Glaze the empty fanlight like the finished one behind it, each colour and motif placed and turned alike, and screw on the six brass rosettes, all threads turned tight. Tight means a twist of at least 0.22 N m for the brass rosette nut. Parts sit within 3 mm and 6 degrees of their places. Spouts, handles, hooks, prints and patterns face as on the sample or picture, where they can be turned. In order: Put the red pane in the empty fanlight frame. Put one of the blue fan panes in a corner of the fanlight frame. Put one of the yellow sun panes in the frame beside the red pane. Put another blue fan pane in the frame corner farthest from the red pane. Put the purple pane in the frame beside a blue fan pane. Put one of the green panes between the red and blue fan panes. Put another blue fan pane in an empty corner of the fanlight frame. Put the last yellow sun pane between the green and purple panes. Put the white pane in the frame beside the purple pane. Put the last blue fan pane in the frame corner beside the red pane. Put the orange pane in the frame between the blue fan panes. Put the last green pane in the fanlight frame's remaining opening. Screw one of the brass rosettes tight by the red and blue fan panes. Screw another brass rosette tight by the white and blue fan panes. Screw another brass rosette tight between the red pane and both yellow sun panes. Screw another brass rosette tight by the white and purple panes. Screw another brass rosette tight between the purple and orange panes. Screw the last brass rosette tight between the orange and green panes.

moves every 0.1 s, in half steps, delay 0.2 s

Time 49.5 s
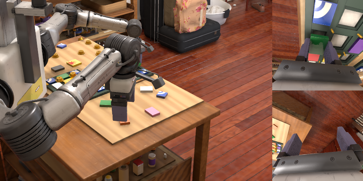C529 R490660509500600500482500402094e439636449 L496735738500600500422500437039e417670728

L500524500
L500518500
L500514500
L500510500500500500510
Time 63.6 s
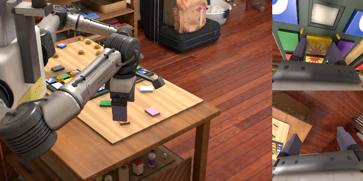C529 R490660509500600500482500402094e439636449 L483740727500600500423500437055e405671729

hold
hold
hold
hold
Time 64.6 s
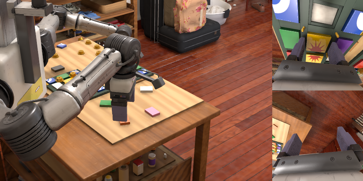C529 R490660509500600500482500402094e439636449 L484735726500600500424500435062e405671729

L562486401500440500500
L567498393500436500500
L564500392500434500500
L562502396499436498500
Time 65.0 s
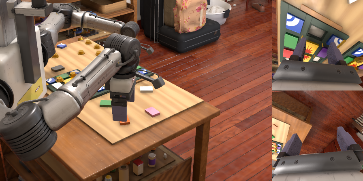C529 R490660509500600500482500402094e439636449 L495729709500600501452500412056e420668728

L558504406499442498500
L542514432498458501500
L523522462498476501500e544492486
L507518486500490500500e518494495
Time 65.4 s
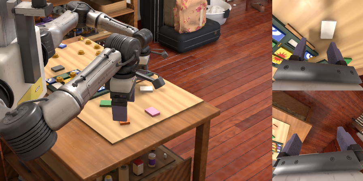C529 R490660509500600500482500402094e439636449 L508730688500600500493500400056e438666724

Le507498500
hold
L501498502499500498500
L500500500
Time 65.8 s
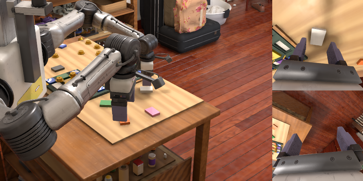C529 R490660509500600500482500402094e439636449 L510733685500600500500500400056e440665723

hold
hold
hold
L501516502
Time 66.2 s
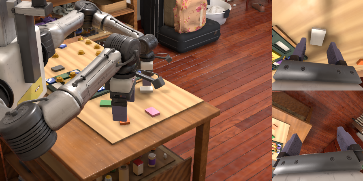C529 R490660509500600500482500402094e439636449 L510733685500600500500500400056e440665723

L499534503
L498542501
L499538498500498500475
L500528500
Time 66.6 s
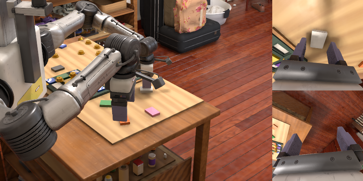C529 R490660509500600500482500402094e439636449 L510738686500600500500500400056e441666722

L500520500
hold
hold
hold
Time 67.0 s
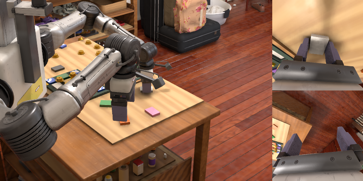C529 R490660509500600500482500402094e439636449 L510743686500600500501500400039e442667722

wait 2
L500486500500500500490
L499466503500502500500
L490440511500506500500
L475428523500514500500
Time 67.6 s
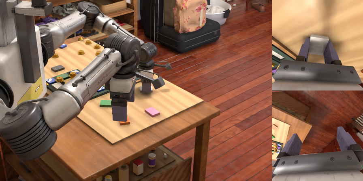C529 R490660509500600500482500402094e439636449 L509741685500600500501500400039e441666722

L448446548500526500500
L422478571501538502500
Re501500502 L408496583501544502500e382526523
L406500584500546500500
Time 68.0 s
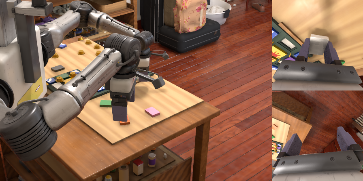C529 R490660509500600500482500402094e439636449 L502729693501600500487500401039e426667727

L410502582498548501500
L411500583501548502500
L411500583501546502500e390520492
L411502583500546500500
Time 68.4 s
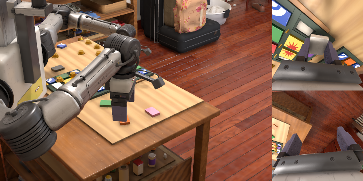C529 R490660509500600500482500402094e439636449 L483729710500600499455500411039e401672729

L413506579500546500500
L422512571500542500500e420500483
L448522548500528500500e454506487
L476530522e480504494
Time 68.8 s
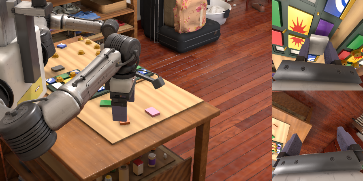C529 R490660509500600500482500402094e439636449 L464730726500600500429500430039e381674725

L496522505503504501500e497500499
L501510502e503502501
hold
hold
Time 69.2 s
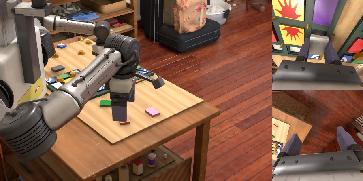C529 R490660509500600500482500402094e439636449 L459735731500600500423500437039e379675724

L500512500
L501522497
L499524498
L500520500
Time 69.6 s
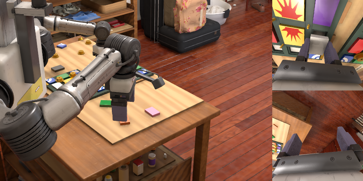C529 R490660509500600500482500402094e439636449 L459736731500600500423500437039e379675724

L501516502
L500512500499500498510
L500506500499500498507
hold
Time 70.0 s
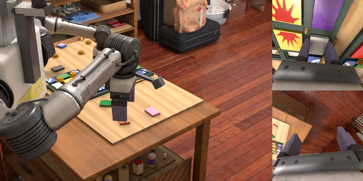C529 R490660509500600500482500402094e439636449 L459740731500600500423500437039e380675725

hold
hold
hold
hold
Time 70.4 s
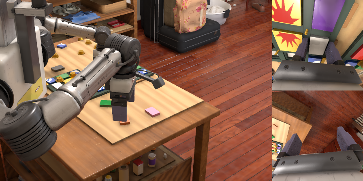C529 R490660509500600500482500402094e439636449 L459741731500600500423500437046e380675725

hold
L500482500
L497464502500498500510e491502497
L484446520500490500500
L467442540500480500500
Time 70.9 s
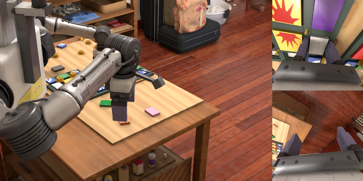C529 R490660509500600500482500402094e439636449 L459738731500600500423500437046e379675724

L446460561501470502500
L437484572501464502500e456504483
L446498561500468500500
L465500542500478500500
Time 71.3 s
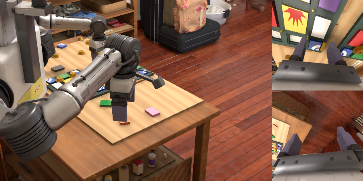C529 R490660509500600500482500402094e439636449 L451729740500600500434500425056e370674721

L484500520500490500500
L497500507500496500500
hold
hold
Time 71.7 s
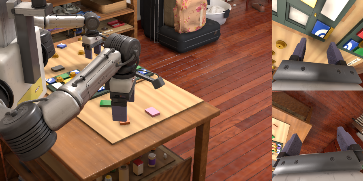C529 R490660509500600500482500402094e439636449 L444729748500600500445500417056e368675720

hold
B496504500
B488510500
B478518500
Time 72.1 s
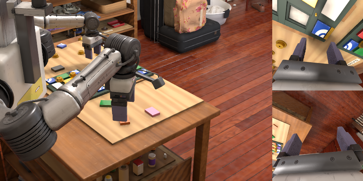C529 R490660509500600500482500402094e439636449 L444729748500600500445500416056e367675721

B470526500
L493498507 B463532499
B457537499
L498500501 B452540499
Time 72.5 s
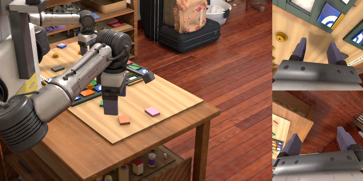C529 R480660521500600500482500402094e429636461 L435729760500600500445500416056e358675732

B449543500
B448545500
B448545499
B449543499
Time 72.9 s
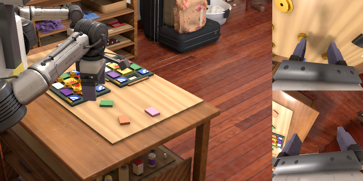C529 R463660542500600500482500402094e412636482 L417729781500600500445500417056e341675753

B452540499
B458536500
B464531500
B471524500
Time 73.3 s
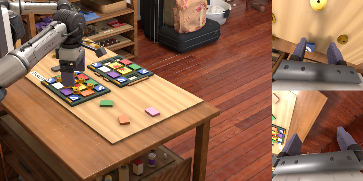C529 R446660562500600500481500402094e395636502 L401729801500600500445500417056e325675774

B479517499
B488510499
hold
hold
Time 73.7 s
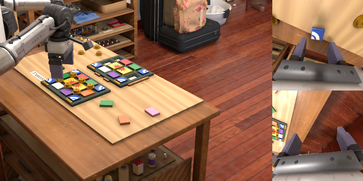C529 R437660572500600500481500402094e387636512 L393729811500600500445500417056e317675783

hold
hold
hold
hold
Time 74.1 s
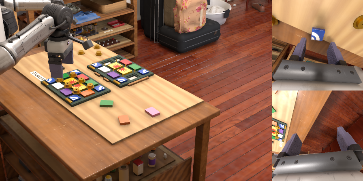C529 R438660571500600500481500402094e387636511 L394729810500600500444500417056e317675783

hold
hold
hold
hold
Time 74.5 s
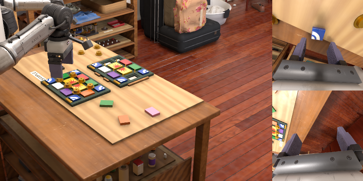C529 R438660571500600500481500402094e387636512 L394729810500600500445500417056e317675783

L502522499
L503544498500498500500
L503556498
L502552499500498500475e511516502
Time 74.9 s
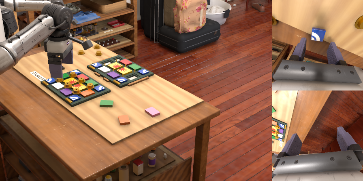C529 R438660571500600500481500402094e387636512 L394733810500600500445500417056e318675784

L500540500e504516500
L500526500
L500512500
L500504500
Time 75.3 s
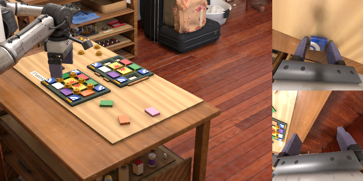C529 R438660571500600500481500402094e387636512 L394742810500600500446500416043e319678784

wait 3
L500502500500500500490
hold
hold
L500484500
L503464498
L521438489500502500500
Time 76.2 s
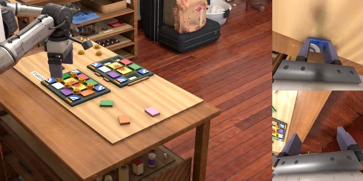C529 R438660571500600500481500402094e387636512 L394742810500600500446500416039e319677784

L544428476500504500500e524486511
L579448456500508500500e553492520
L606480439500512500500e584498527
L617498430500514500500e598494527
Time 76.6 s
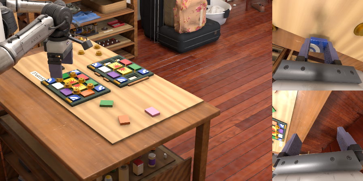C529 R438660571500600500481500402094e387636512 L400730807500600500444500417039e324675786

L618500432500514500500e609492522
L616500433499512498500
L618498432499512498500
L615500431500514500500
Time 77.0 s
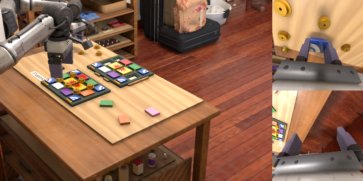C529 R438660571500600500481500402094e387636512 L424729793500600500436500423039e346673791

L618500432500514500500
L616500433500514500500
L616500433500512500500
L613502435499512498500
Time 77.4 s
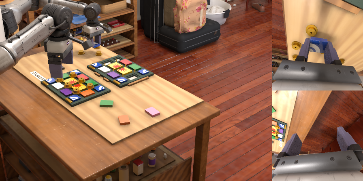C529 R438660571500600500481500402094e387636512 L449729779500600500429500429039e373668790

L603508439501512497500
Re500500500 L570522457502508499500e578490466
L536532479500504500500e545494478
L511524495
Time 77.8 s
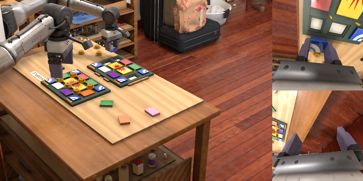C529 R438660571500600500481500402094e387636512 L473731765500600500423500436039e395665783

hold
hold
hold
hold
